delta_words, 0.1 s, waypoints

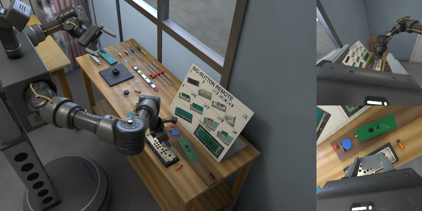R 41 1058 817, 38 92 10, 26 -1 -96, 57. L -237 689 1063, 80 7 -60, -57 40 -72, 110. Base. Camera 1133, 0 71 70, 100 0 0

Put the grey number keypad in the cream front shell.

R left 28 down 7 away 21 ccw 14 close 3 L right 0 B500500500
